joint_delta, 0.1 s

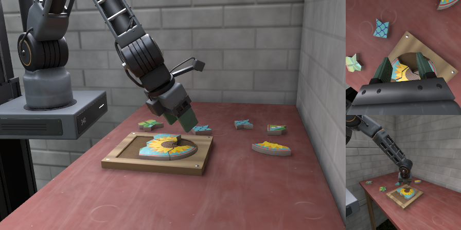R joints 37 33 106 46 44 69, 491 -206 933, 39 34 -86, 64 -77 -1, 58. Torso joints 519. Camera 563 -967 1176, -12 95 -29, 99 11 -3

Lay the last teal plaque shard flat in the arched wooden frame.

R477463570556443545500
